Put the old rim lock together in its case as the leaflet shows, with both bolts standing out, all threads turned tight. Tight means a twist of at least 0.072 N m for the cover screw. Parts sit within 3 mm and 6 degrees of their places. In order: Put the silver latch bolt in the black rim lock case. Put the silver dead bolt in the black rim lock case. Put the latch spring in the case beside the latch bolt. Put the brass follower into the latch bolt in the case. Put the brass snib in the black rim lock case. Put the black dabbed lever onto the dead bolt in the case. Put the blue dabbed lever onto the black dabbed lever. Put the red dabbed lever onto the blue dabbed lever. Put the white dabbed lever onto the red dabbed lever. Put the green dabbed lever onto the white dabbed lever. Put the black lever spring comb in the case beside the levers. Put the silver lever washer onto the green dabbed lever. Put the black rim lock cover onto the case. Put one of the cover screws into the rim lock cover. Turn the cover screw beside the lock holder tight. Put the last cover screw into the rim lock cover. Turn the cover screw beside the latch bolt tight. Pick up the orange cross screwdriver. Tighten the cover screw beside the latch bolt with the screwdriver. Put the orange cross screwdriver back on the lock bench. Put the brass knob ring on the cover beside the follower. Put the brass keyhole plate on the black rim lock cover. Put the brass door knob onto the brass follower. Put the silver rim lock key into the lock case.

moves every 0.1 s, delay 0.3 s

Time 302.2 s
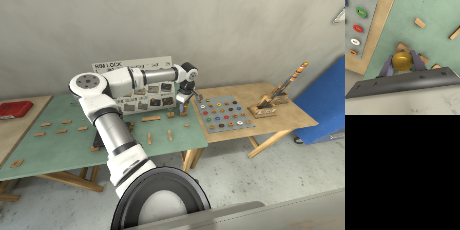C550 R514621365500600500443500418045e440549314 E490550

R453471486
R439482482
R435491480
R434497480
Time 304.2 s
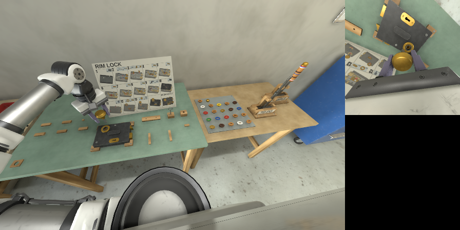C550 R412609333500600500443500418045e407558243 E490550

hold
hold
hold
R500505500
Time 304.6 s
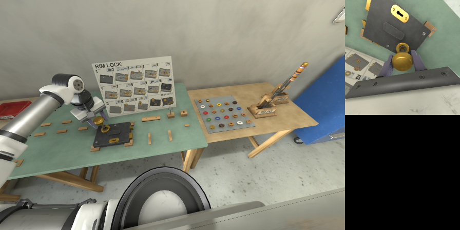C550 R409616332500600500443500418045e406561242 E490550

R499509500
R500510500
R500506501
R500505500
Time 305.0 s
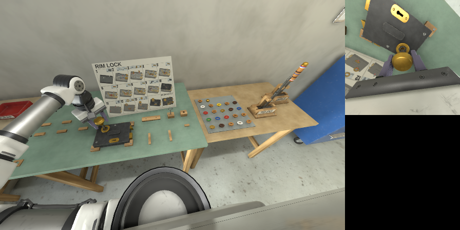C550 R409618332500600500443500418045e406562242 E490550

R500504500
hold
hold
R500500500
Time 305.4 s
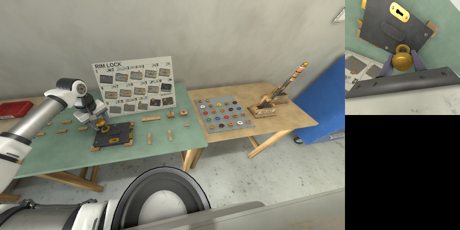C550 R409621332500600500443500418045e406563242 E490550

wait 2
R500505500
R500511500
R500514500
R500512500
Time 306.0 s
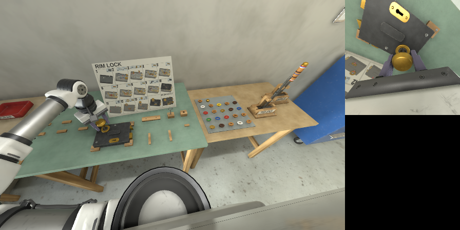C550 R409622332500600500443500418045e406563242 E490550

R500507500
R500503500
hold
hold
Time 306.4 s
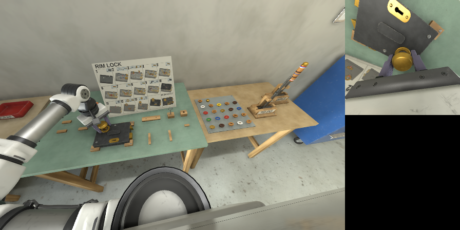C550 R409626332500600500443500418045e406566242 E490550

R500501500500500499512
hold
hold
hold
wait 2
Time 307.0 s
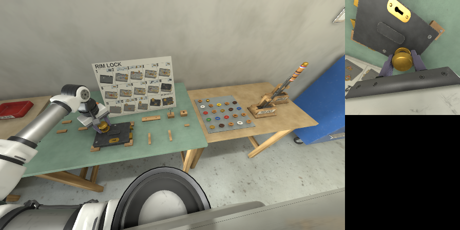C550 R409626332501600500443501418057e406566242 E490550

hold
hold
hold
R500489500
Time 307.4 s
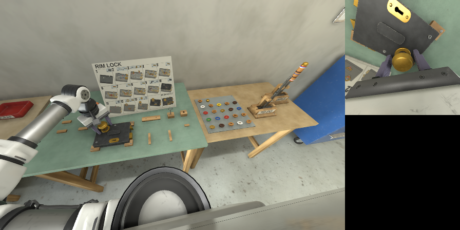C550 R409626332501600500443501418057e406566242 E490550

R500478500
R500471500
R501470500
R503468501500499500500
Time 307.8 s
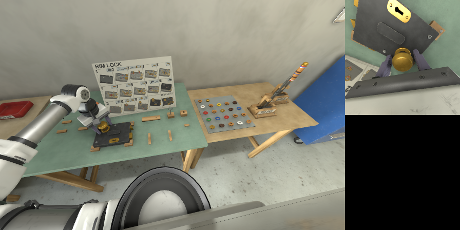C550 R409624332501600500443501418057e406564242 E490550

R509466503500497500462
R529472509500492500500
R550481516499487500500
R563490521499484499500e505481531
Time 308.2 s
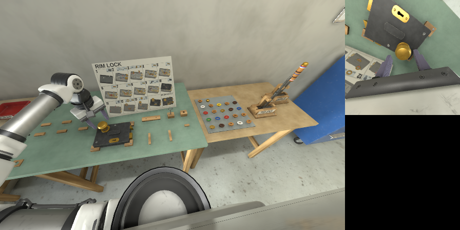C550 R411610333500600501444501417057e407557242 E490550

R566494522499483499500
R566496522500482499500
R567497522500482499500
R566498522500482498500
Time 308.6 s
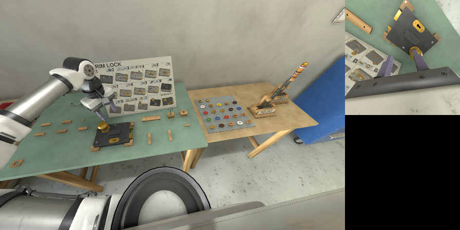C550 R429604339500600499459500409038e409550253 E490550

R566498522500483498500
R566498522500483499500e516499549
R565499522500483499500e519505552
R560502520500483499500
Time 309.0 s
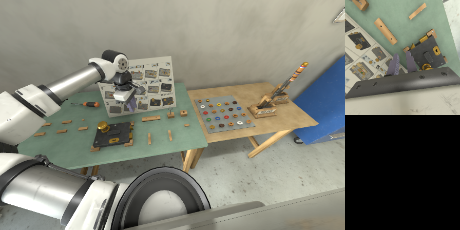C550 R459603349502600499486499401019e414544271 E490550

R553505518500485499500
R545510514501488499500
R536514512501490499500
R523518508501494499500
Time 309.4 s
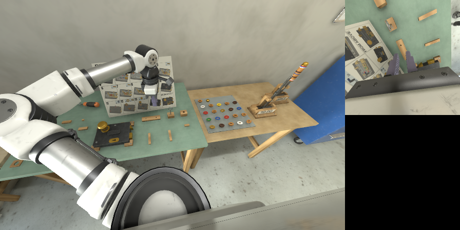C550 R481603357502600499506499400019e422544290 E490550

R511518505500497499500
R504513501
hold
R500500500
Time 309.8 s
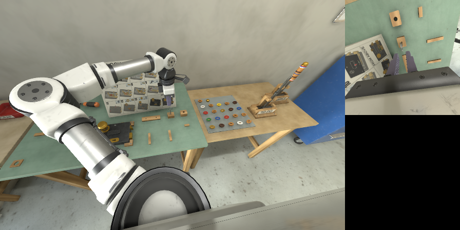C550 R494609361503600500518500402019e427546299 E490550

hold
hold
hold
R501509500
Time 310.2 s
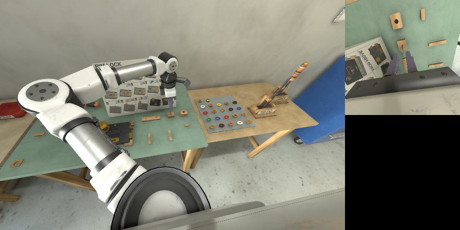C550 R494611361503600500518499402019e427546299 E490550

R501517501
R501521501
R500518500
R500513500
R501509500
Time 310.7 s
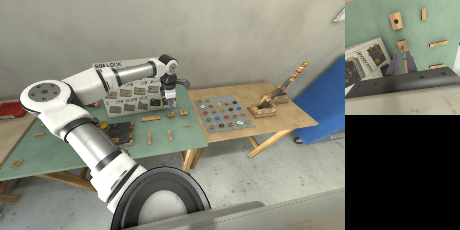C550 R494615362503600500518499402019e427549300 E490550

R501505500
hold
hold
R499499500500500501481
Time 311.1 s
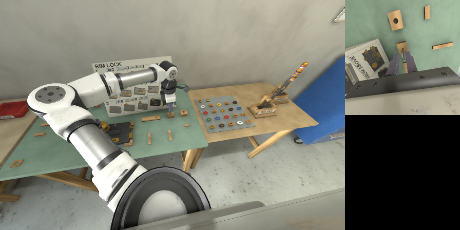C550 R495620362503600500518499402019e427551301 E490550

hold
R500500500
hold
hold
